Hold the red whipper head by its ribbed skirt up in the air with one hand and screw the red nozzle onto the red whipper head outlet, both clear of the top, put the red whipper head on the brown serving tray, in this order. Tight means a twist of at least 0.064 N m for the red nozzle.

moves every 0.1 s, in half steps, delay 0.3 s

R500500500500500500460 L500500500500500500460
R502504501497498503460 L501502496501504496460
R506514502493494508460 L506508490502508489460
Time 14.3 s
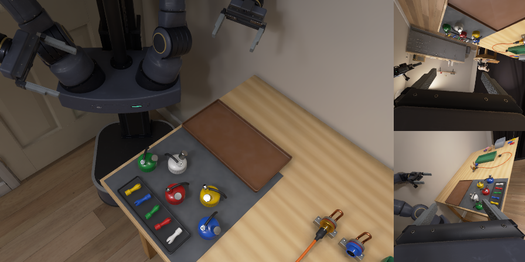C553 R422634389592538494479537409110e350589465 L529638434460538417591507459110e482589505

R513528503486488517500 L513518476503518476500
R519544506478480526500 L520528462503528463500
R523556507468472533460 L525536447502540454460
R524562505464468538460 L527540439502546449460
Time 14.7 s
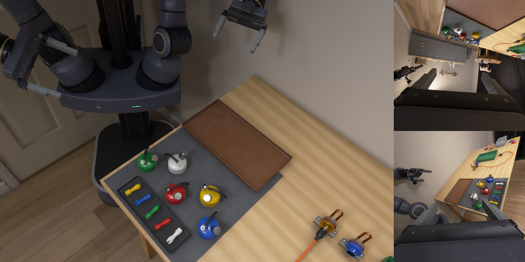C553 R423636390591542495480533408108e350589465 L530640432459541419590502456104e484589505

R524562505462464538463 L522542435499552446465
R521558503460462537500 L518542431496556446500
R518552500459460536500 L513542427494556449500
R517548499456458536500 L510544421491560450500
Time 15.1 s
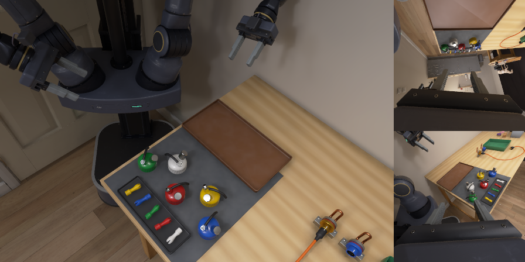C553 R428648391578562501496507400070e353587460 L535648421453558433568475431047e496587497

R517540496454456534500 L504542419489564451500
R518534492456454533500 L498542416488566455500
R519528490457454531500 L491542416486566458500
R522522490454452532500 L484544409483570459500
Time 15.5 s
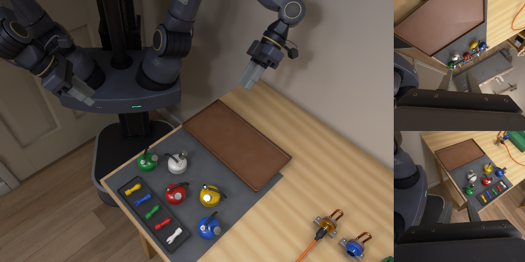C553 R433659391559580499528478407034e357586454 L538657404452573451519454413033e508587482

R522516490455454530500 L478542409482570460500
R525510490457452529500 L469540407482570463500
R528504490457452529500 L461542408481572467500
R533500489455450527500 L455542408479572469500
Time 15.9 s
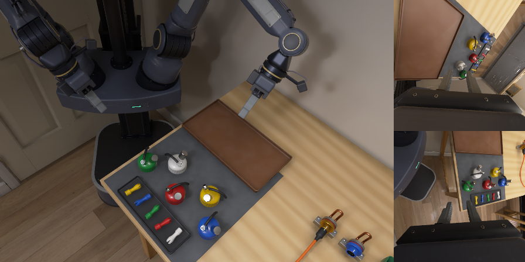C553 R437665388542590488564462433034e361586449 L536666385456583467461449424033e515589463

R536494492458450527500 L451542413478570470500
R541490496457448529500 L441540412478570473500
R544486498455448527500 L434542414478570476500
R548484502456448526500 L429542417477568478500
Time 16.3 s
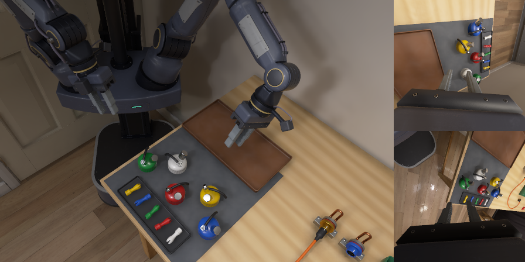C553 R444666386530591471589462474034e367585447 L529676365462590477418456464033e517593446

R553478506456446526500 L422542422477568478500
R556476509456448526500 L420540425477566480500
R558474513456448526500 L413540430479566482500
R555476516461454524500 L413540435479564484500
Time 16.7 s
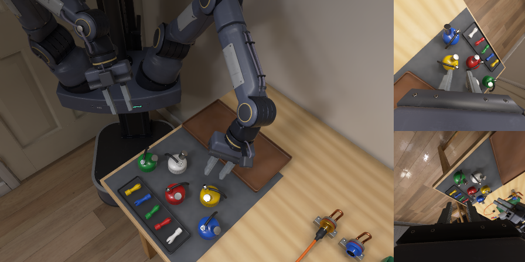C553 R454663385527585454596480521034e373584446 L515685347468593481406470516033e515600430

R544480517470464519500 L412538442478560486500
R529486512478476513500 L420536452479552487500
R513490506489486506500 L435526465485540490500
R503496505496494502500 L454518476490528494500
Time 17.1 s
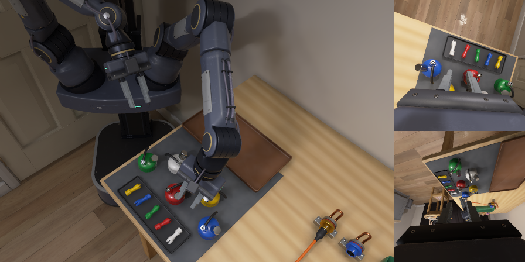C553 R466658388532574441583509556034e379583446 L497694331471594482423488563033e510608416

L474508488494516498500
hold
hold
hold
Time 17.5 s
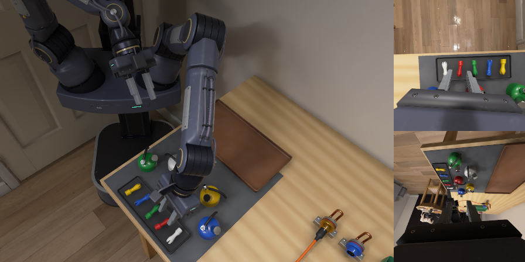C553 R469657389534571438577516562034e381583446 L485700324472594481442499582033e506614408

hold
R499498502
R497498503 L499496504
hold
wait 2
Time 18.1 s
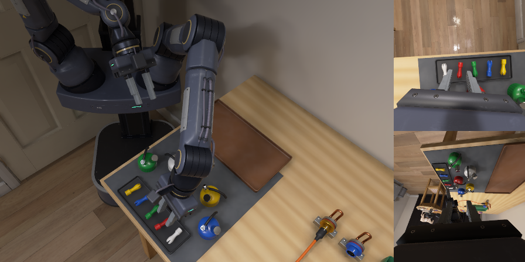C553 R469657389534571438577516562034e381583447 L485700324471594481443500582033e505615408

L493510499498502499500
L487524497498504499500
L481538494501504498500
L480542493
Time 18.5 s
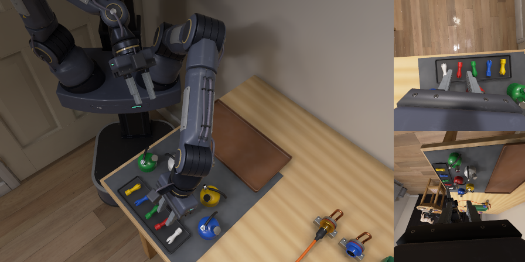C553 R469657389534571438577516562034e380583447 L485700324471594481443500582033e505615408

L481542494500502500500
L488532495
L494518498
L496510499
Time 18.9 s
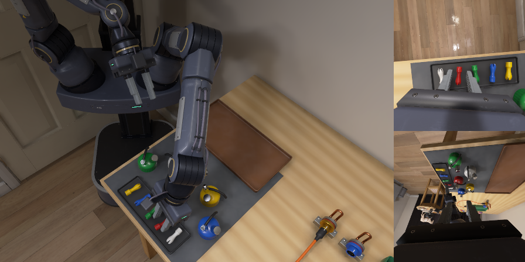C553 R469657389534571438577516562034e380583447 L481708322472594482445500584033e504619404

hold
L499500502
L499498502500500500495
hold
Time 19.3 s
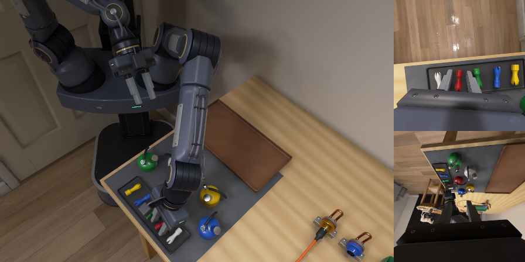C553 R469657389534571438577516562034e380583447 L480712322471594482446500584033e503622402

hold
L499498502500500500495
L499498502500500500495
L499498502500500500495
L499498502500500500495
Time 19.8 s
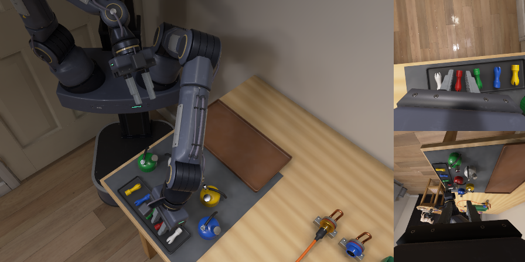C553 R469657389534571438577516562034e380583447 L480712321471594482446500584028e503622402

L499498502498500499495
L499500502498500499495
L499498504500500500495
L500498503500500500496
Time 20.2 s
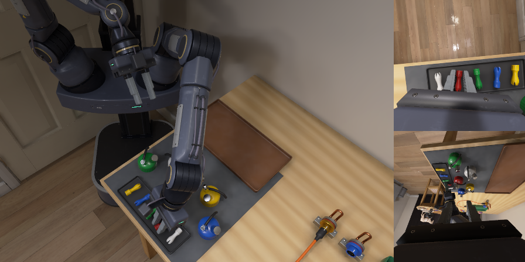C553 R469657389534571438577516562034e380583447 L480712321471594482446500584018e503622402

hold
L499498502500500500496
L499498502500500500505
hold
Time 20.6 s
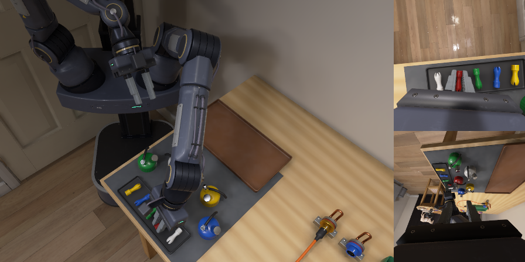C553 R469657389534571438577516562034e380583447 L480712322472594481446500584014e503622402

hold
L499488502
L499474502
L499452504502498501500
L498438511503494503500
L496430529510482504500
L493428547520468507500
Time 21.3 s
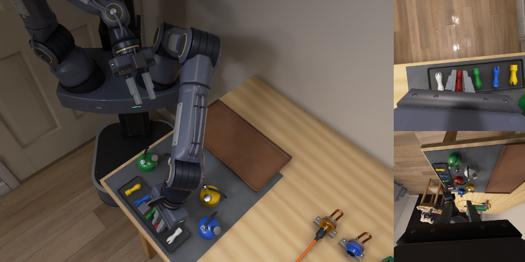C553 R469657389534571438577516562034e380583447 L480710321472594482446500584014e503621403

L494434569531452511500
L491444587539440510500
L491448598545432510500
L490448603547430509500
